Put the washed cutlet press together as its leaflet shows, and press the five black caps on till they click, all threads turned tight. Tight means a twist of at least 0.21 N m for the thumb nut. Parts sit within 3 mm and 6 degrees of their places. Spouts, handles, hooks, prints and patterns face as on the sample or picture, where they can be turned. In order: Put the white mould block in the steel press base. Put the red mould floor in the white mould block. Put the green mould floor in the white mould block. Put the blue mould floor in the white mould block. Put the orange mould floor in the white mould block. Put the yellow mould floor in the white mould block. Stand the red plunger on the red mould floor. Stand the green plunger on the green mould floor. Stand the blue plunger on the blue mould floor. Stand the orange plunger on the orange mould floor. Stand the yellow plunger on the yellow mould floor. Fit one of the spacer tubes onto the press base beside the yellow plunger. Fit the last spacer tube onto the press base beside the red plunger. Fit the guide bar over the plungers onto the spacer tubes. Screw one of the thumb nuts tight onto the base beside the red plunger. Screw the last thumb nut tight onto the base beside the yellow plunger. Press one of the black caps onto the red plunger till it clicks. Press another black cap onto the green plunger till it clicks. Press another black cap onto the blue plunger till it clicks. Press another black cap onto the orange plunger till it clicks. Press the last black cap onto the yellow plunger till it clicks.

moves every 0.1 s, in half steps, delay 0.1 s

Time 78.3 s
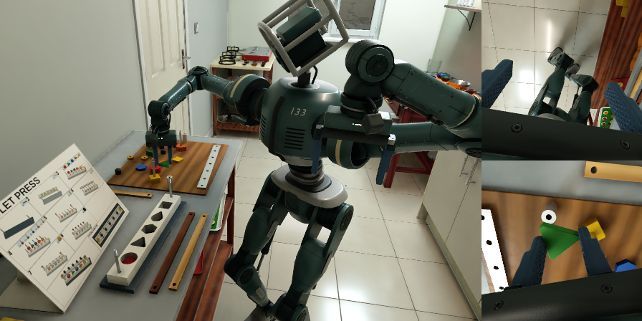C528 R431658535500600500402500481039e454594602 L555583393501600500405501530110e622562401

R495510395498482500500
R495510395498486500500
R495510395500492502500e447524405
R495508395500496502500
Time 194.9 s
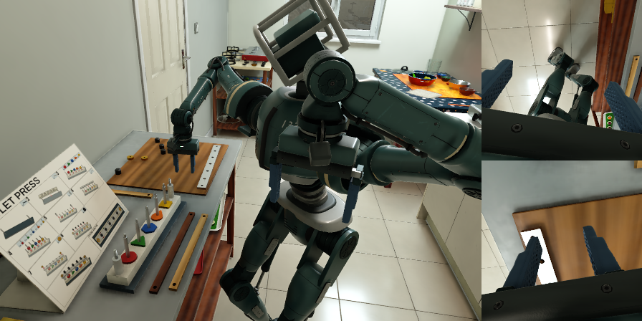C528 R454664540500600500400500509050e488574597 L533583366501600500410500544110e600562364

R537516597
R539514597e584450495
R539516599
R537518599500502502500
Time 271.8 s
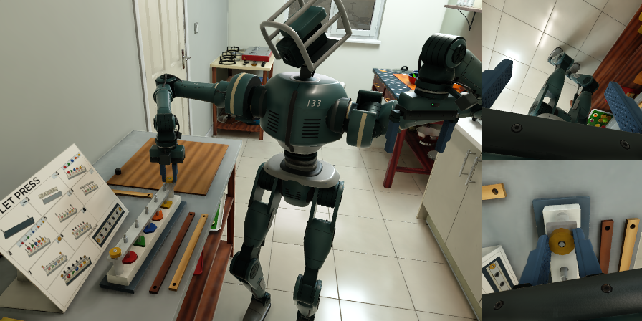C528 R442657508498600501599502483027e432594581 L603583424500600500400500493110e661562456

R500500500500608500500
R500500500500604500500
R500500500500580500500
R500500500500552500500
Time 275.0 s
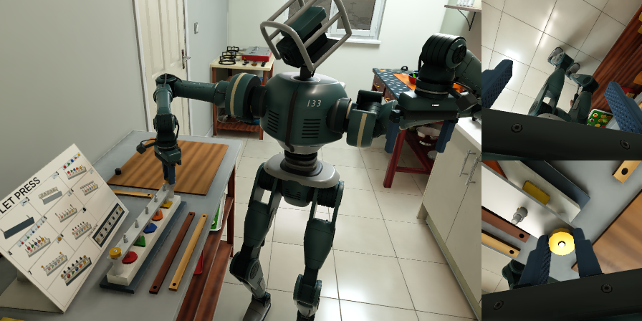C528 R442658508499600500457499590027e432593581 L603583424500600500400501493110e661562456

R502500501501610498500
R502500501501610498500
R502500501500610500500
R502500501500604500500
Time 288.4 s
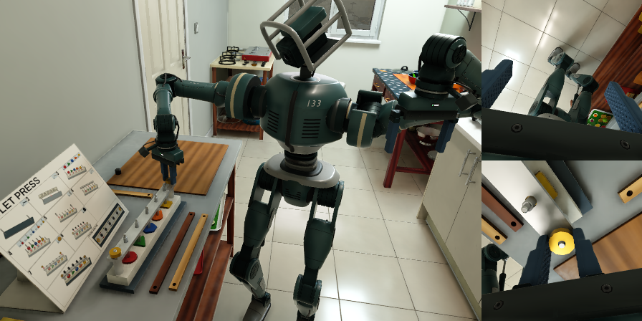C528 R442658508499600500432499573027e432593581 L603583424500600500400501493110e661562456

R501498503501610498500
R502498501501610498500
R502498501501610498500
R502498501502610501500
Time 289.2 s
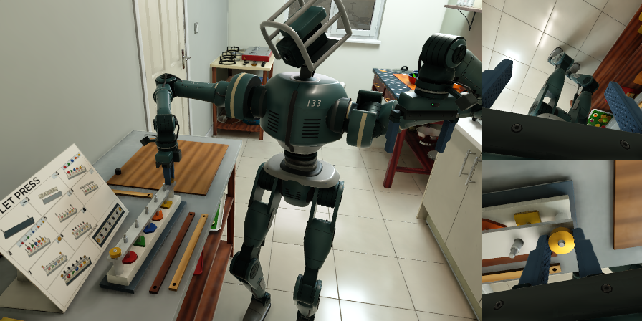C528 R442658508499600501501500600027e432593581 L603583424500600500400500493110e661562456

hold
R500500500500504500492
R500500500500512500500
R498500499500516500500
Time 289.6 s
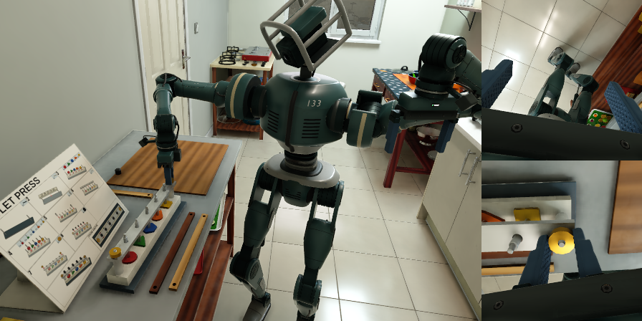C528 R442658508499600501502500600027e432593581 L603583424500600500400500493110e661562456

hold
hold
hold
hold
R500500500500504500510
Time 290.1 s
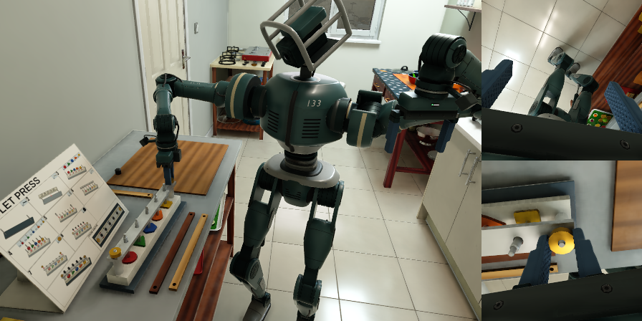C528 R442658508499600501507500600027e432593581 L603583424500600500400500493110e661562456

hold
hold
hold
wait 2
R496482503
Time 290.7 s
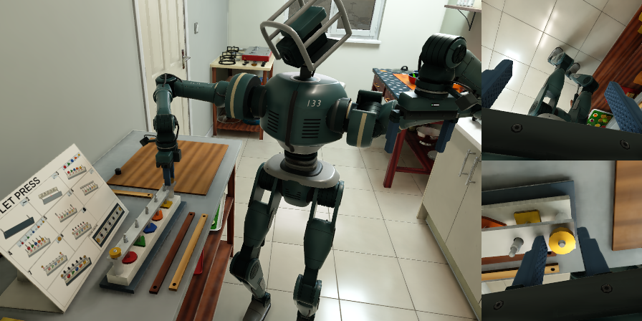C528 R442658508499600501509500600037e432593581 L603583424500600500400500493110e661562456

R491464509500500500503
R470462527
R446472546
R428488559500502500500
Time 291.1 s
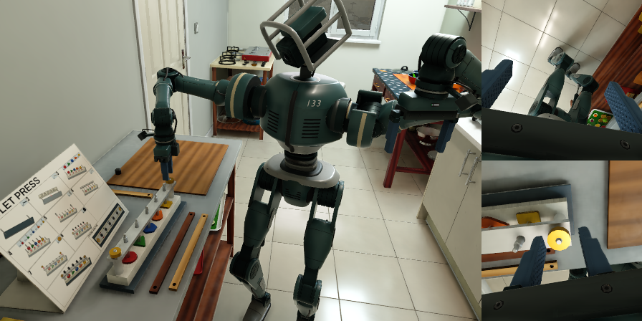C528 R437652512499600501509499600040e436578586 L603583424500600500400500493110e661562456

R422502565500504500500
R421512567
R422516565499502502500e524474522
R422518565499502502500e516490517
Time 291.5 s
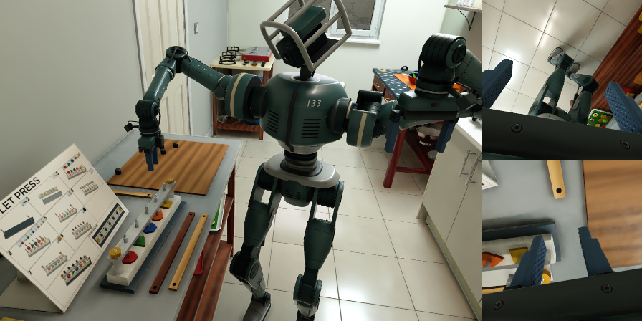C528 R421652526499600501511499599040e443567591 L603583424500600500400500493110e661562456

R422520565500502500500
R422520565500502500500
R422520565500502500500
R424520566
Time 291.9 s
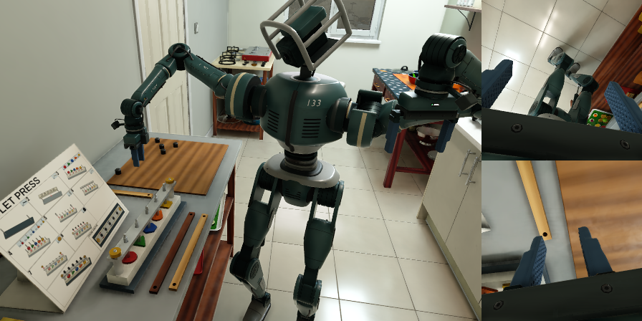C528 R404656540500600500513500599040e444567593 L603583424500600500400500493110e661562456

R425524564502502501500
R423526563
R426532562499502502500
R430538558499504502500
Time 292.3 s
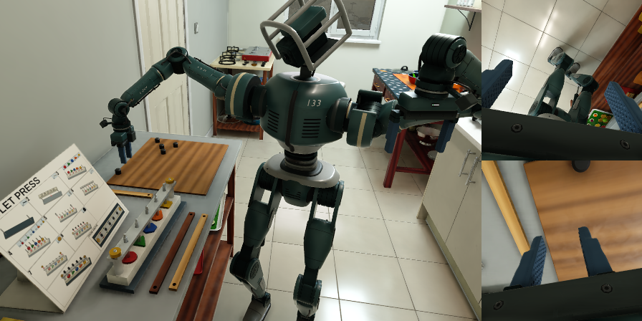C528 R387662554500600500514500599040e441573592 L603583424500600500400500493110e661562456

R441544550
R462542532
R483536516
R494522506
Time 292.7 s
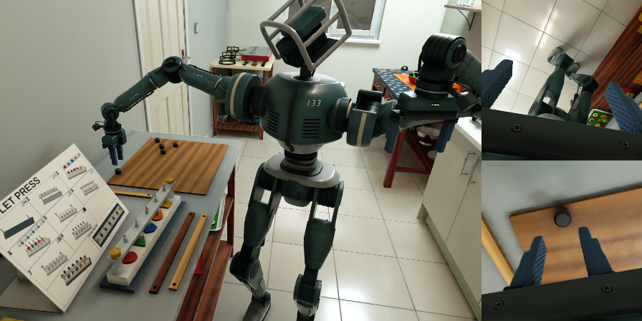C528 R377671564500600499515501599040e437581589 L603583424500600500400500493110e661562456

hold
hold
hold
R496510498
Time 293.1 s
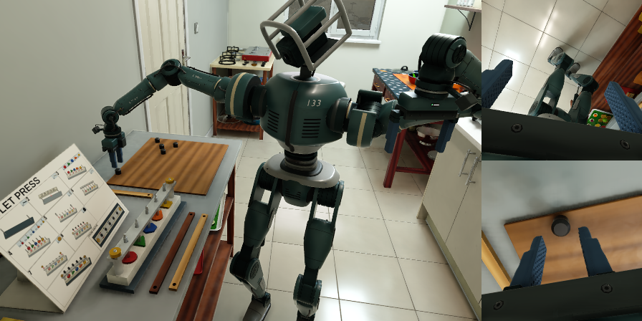C528 R377672564500600500515500599040e437581589 L603583424500600500400500493110e661562456

R494522499
R496532500
R500536500
R500530500
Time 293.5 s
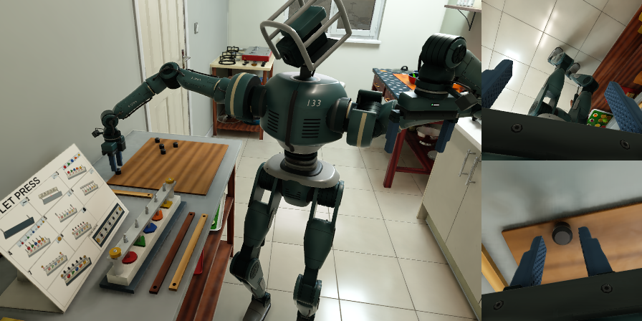C528 R376679564500600500515501599040e436585587 L603583424500600500400500493110e661562456

R500520500
R500510500
hold
R500500500
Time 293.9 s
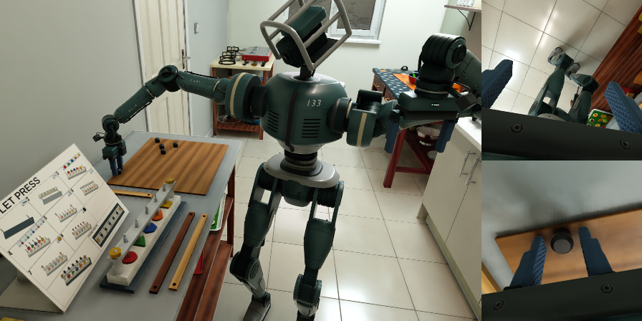C528 R376681564500600500515500599040e435587587 L603583424500600500400500493110e661562456

R500500500500500500460
hold
hold
hold
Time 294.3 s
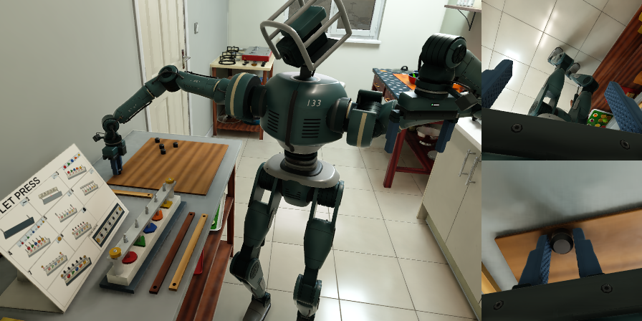C528 R376681564500600500515500599024e435587587 L603583424500600500400500493110e661562456

hold
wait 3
R501482498
R505462491
R520448472
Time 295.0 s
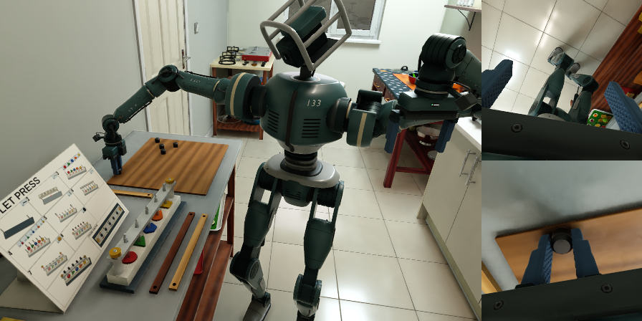C528 R376679563500600500515500599024e436584588 L602583424501600500400501493110e661562456

R537448447501502498500
R550454432e513476514
R555464423
R558472418
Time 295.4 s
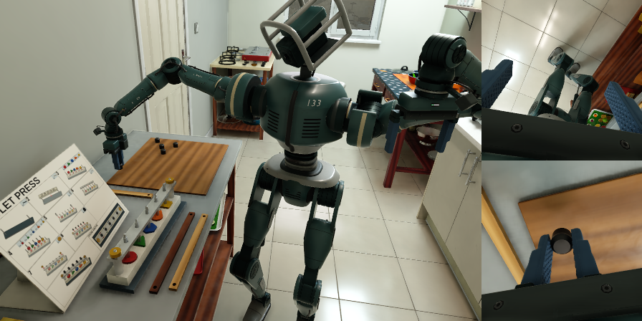C528 R384669552500600500516500599024e438579590 L603583424501600500400501493110e661562456

R558478418
R557480415498502499500
R558482413
R556482412
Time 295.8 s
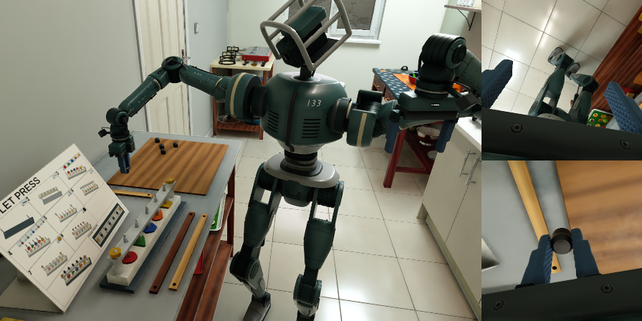C528 R397663533499600500517500599024e437580588 L603583424501600500400501493110e661562456

R552482412
R548482410
R546482409
R543482407
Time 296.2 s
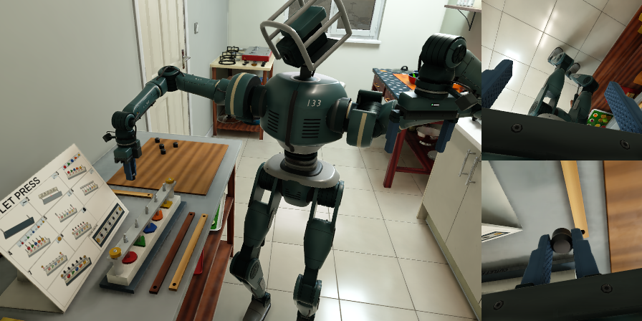C528 R408660514499600500517500598024e432593582 L603583424501600500400501493110e661562456

R539482405501502498500
R536482404
R532482402
R531482401
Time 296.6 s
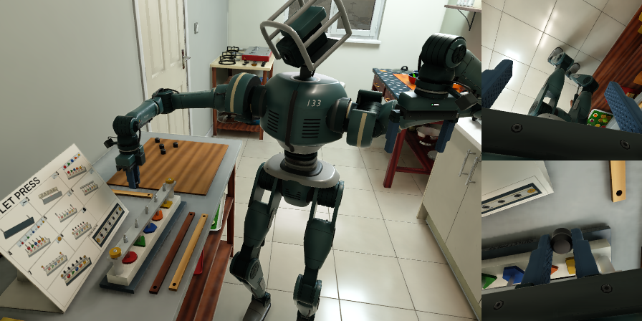C528 R416656493500600500519500598024e429612563 L603583424501600500400501493110e661562456

R526482401
R522482400499500502500e503510397
R518482399e506490401
R514482398e509478403
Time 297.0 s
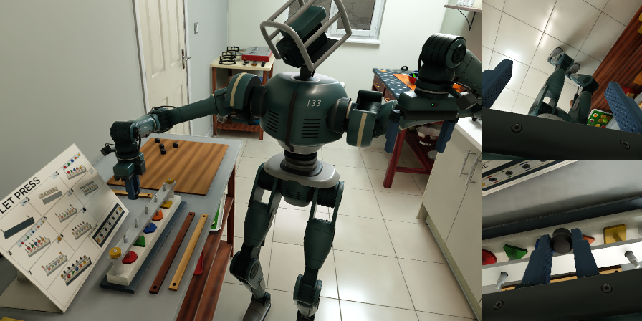C528 R421652471500600501519499598024e430615540 L603583424501600500400501493110e661562456

R514482398e518480399
R514484398499502502500e527482399
R514486398
R512490402
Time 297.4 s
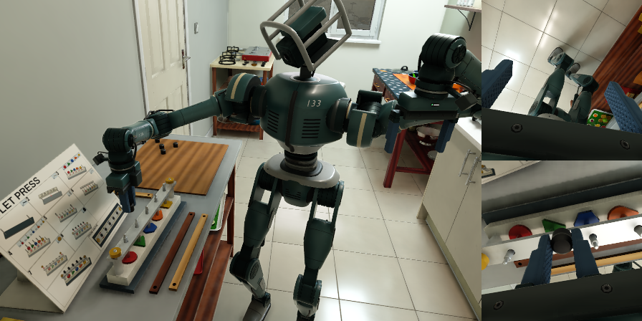C528 R424648449500600501520499598024e436611517 L603583424501600500400501493110e661562456

R510494410
R507504436
R505514462
R501514482498502499500
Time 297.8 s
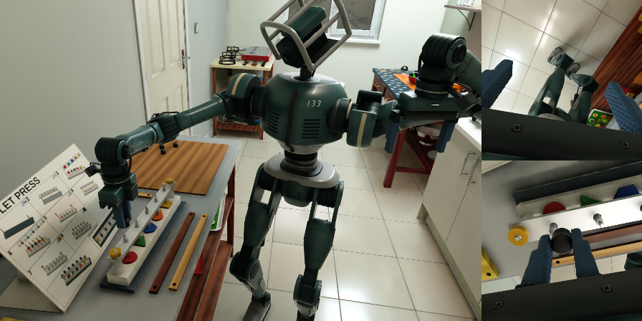C528 R426647432500600501520499598024e444607503 L603583423500600500400500493110e661562456

hold
hold
hold
hold
hold
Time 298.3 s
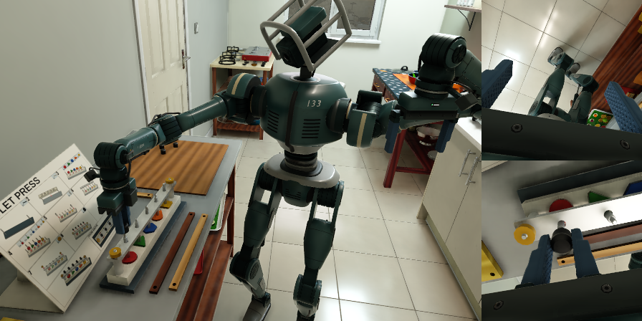C528 R426648431500600500521500598024e445607502 L603583424500600500400501493110e661562456

R500504500
R499510497502500501500
R499512497
R500510500
R499510502
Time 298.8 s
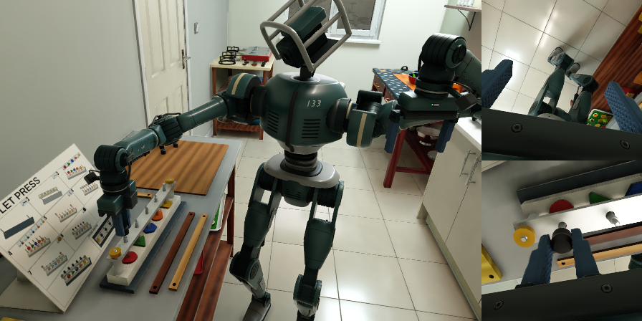C528 R426650430500600501521499598024e445607502 L603583424500600500400500493110e661562456

R500510500
R500512500
R500512500
R500510500
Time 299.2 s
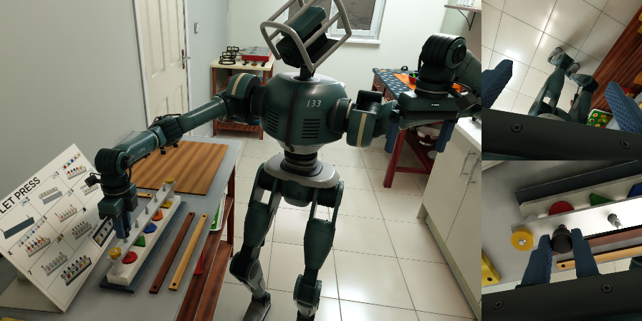C528 R426653431500600501521499598024e445608502 L603583424500600500400500493110e661562456

R500510500
R500516500
R499520502
R499524502
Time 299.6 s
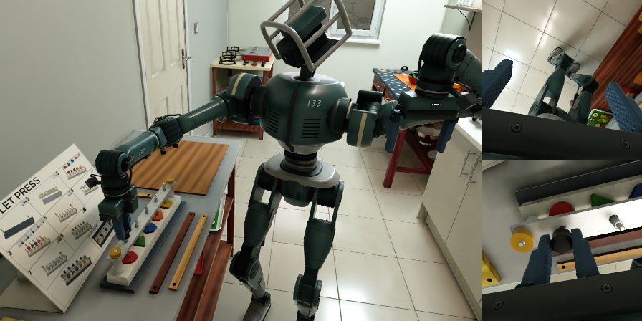C528 R426653430499600500521500598024e445609502 L603583424500600500400500493110e661562456

R499528502
R499534502
R499536502
R499536502
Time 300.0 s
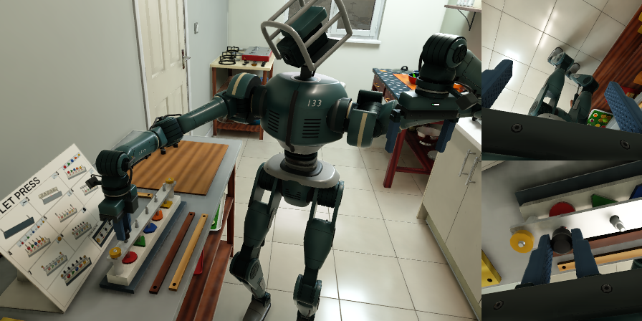C528 R426653430499600500521500598024e446609502 L603583424500600500400500493110e661562456

R498504499
hold
R500504500500500500500
R500504500
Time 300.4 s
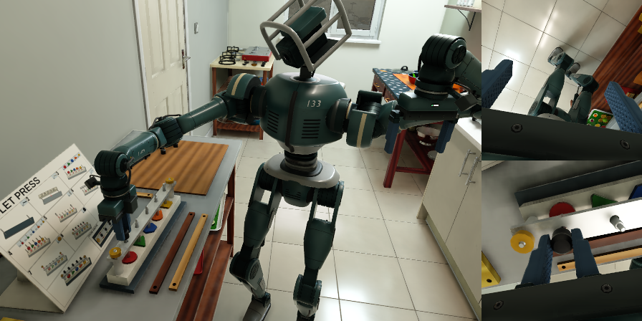C528 R426653430499600500521500598024e445609502 L603583424500600500400500493110e661562456

hold
hold
R500502500
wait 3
R500500500
hold
hold
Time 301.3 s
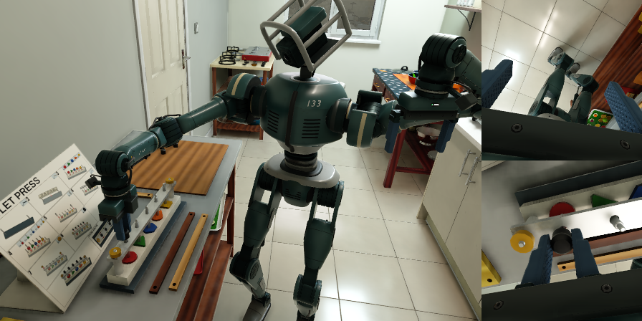C528 R426653430499600500521500598024e445609502 L603583424500600500400500493110e661562456

hold
R500500500500500500510
R500502500
R499504502
R499504502502500501500
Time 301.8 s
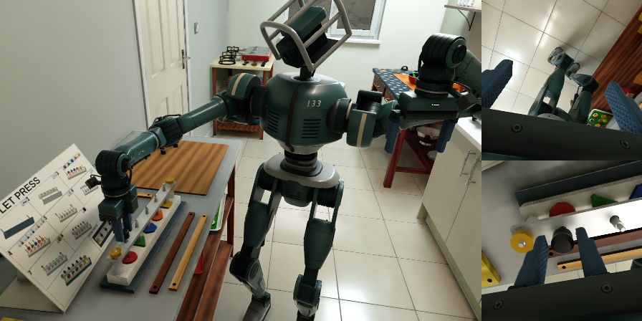C528 R426654430499600500521500598034e445609502 L603583424500600500400500493110e661562456

hold
hold
R500496500
R502480501
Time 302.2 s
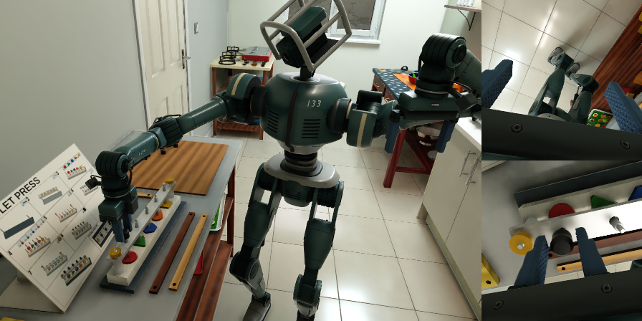C528 R426654431499600501521499598034e445609502 L603583424500600500400500493110e661562456

R501462507500500500506
R496454537
R495460568
R494484592
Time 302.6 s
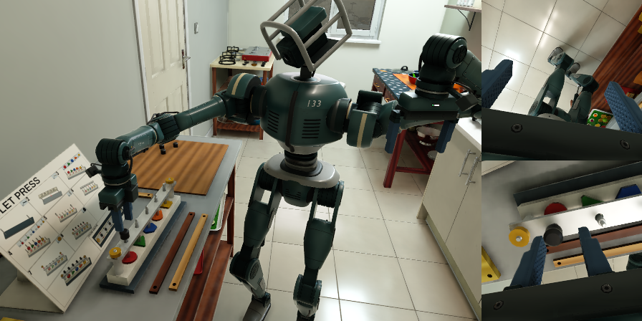C528 R426645438499600501521500598040e440608509 L603583424500600500400500493110e661562456

R493504603501498498500e448510606
R492514607e454504611
R494516608
R494518608
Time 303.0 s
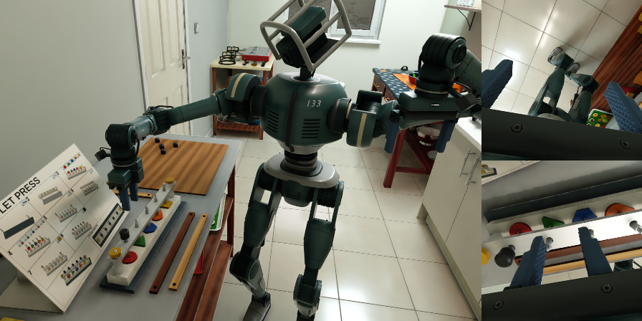C528 R424647460498600500520500598040e430610533 L603583424500600500400500493110e661562456

R492516607
R492516607499498497500
R492516607
R492516607
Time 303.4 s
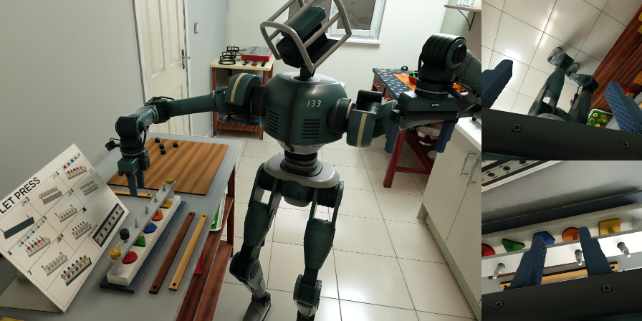C528 R423650484499600500519500598040e427607558 L603583424500600500400500493110e661562456

R493516605
R493516605
R493516605
R492514604
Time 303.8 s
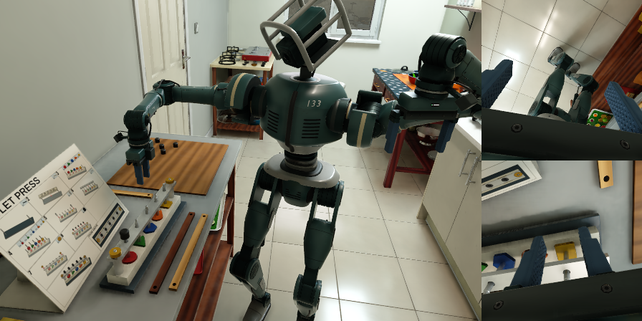C528 R421654507499600500519500598040e432594581 L603583424500600500400500493110e661562456

R492514604
R493514605
R493514605
R492514604500498500500
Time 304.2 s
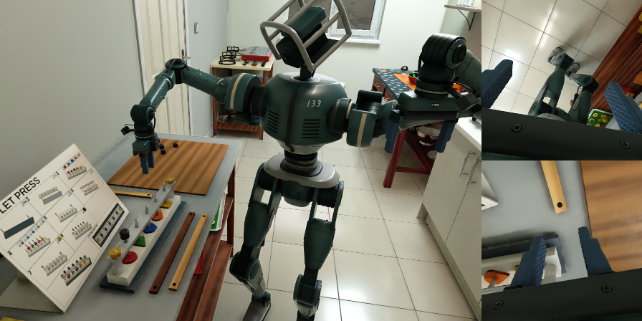C528 R420657530499600500518500598040e443577596 L603583424500600500400500493110e661562456

R492516604e557452546
R492516604e555462541
R492514604e554466536
R491514606e551474532
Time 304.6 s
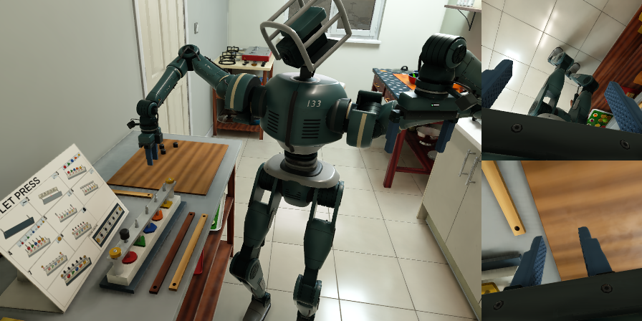C528 R418660553499600500517500598040e455567606 L603583424500600500400500493110e661562456

R492514604e547482530
R492514604e545488526
R492514604500498500500e541494524
R491514606e539502525
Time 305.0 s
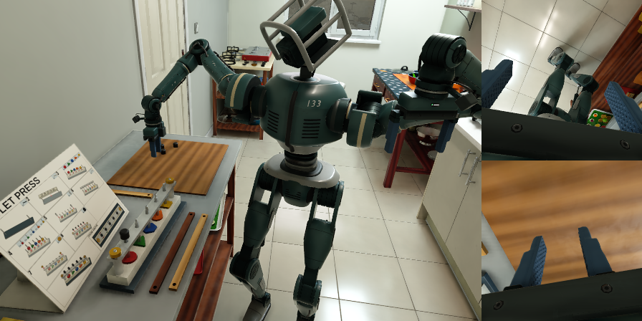C528 R417663576500600500517500599040e466565612 L603583424500600500400500493110e661562456

R489516605
R492518604502498501500
R493518603
R492518600e521524520
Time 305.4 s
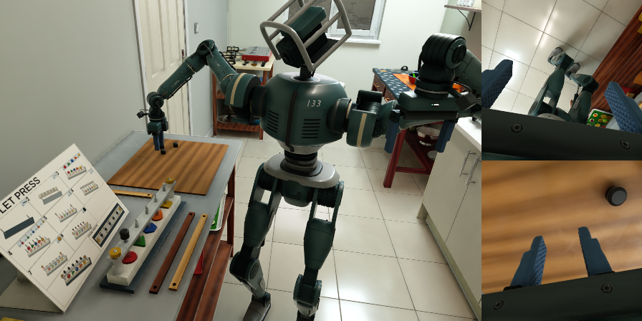C528 R415667599500600500516500599040e472567616 L603583424500600500400500493110e661562456

R492522591e517528518
R495524565e505528512
R496524537
R499514515
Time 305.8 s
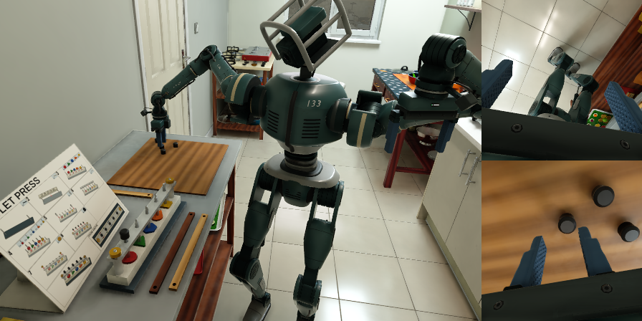C528 R414672613500600499516501599040e474573619 L603583424500600500400500493110e661562456

hold
hold
hold
R500512500
R500524500
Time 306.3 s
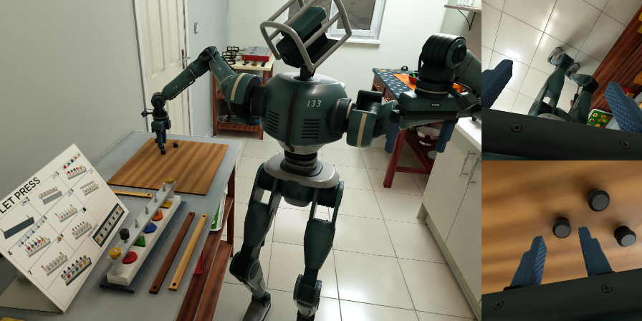C528 R414673614500600500516500599040e473573619 L603583424500600500400500493110e661562456

R499534502
R499536502
R500530500
R500520500
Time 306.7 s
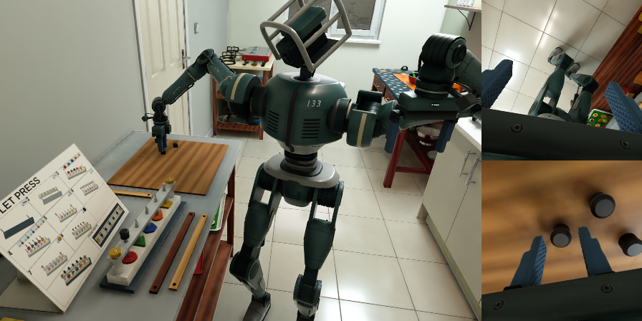C528 R414680614500600500516500599040e470577619 L603583424500600500400500493110e661562456

hold
R501504498
hold
R500500500500500500460
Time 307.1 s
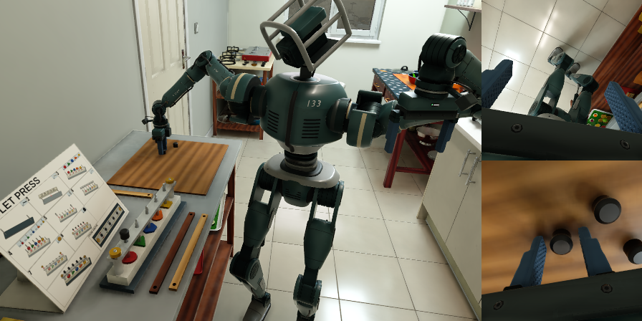C528 R414682614500600500516500599040e470578619 L603583424500600500400500493110e661562456

hold
hold
hold
hold
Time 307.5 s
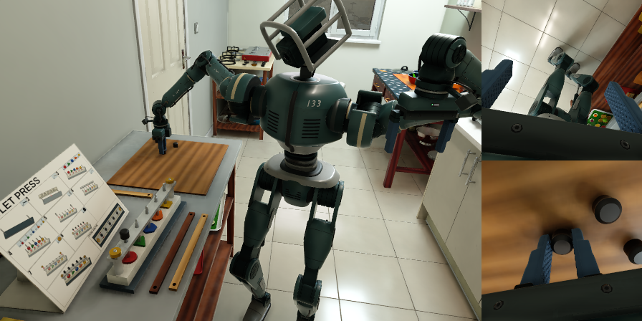C528 R414682614500600500516500599024e470578619 L603583424500600500400500493110e661562456

hold
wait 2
R502480496
R502460488
R504450459e512464495
